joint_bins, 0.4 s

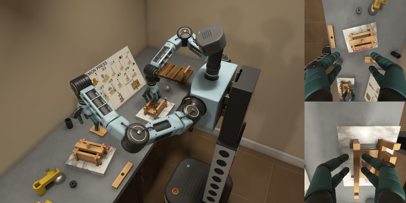R joints 108 22 -115 107 -77 68 80, 403 -36 72, -2 1 -100, -100 2 2, 28, tips 19 -22 131, 19 22 131, -19 22 131, -19 -23 131. L joints 113 69 -88 84 -84 114 16, 462 431 282, 0 0 -100, 100 -1 0, 70, tips 19 43 131, 19 -43 131, -19 -43 131, -19 43 131. Torso joints 662. Base. Camera -170 977 1113, 37 -65 -67, -88 -48 -1

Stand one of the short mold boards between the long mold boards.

133 130 132 130 133 133 127 65 128 128 128 128 128 128 128 128 128 128 128 128 128 128 128 128 128 128 128 158 128 128 128 128 128 128 128 128 128 128 128 128 128 128 128 128
